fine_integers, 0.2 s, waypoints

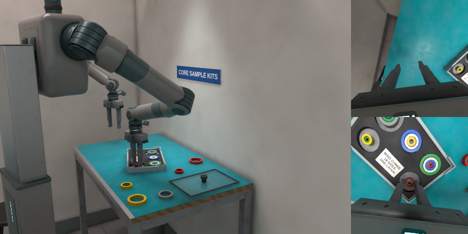R 413 -1 32, 0 0 -100, 10 -99 0, 34. L 542 421 129, 0 0 -100, 26 -97 0, 64. Camera -435 -1243 612, 65 73 -22, 74 -67 -1
41285,-78,3196,31344,1580,36,3399,54157,42134,12864,31126,4066,3,6421

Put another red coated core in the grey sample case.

41299,-109,3033,31352,1580,52,2194,54160,42133,12861,31128,4067,4,6421
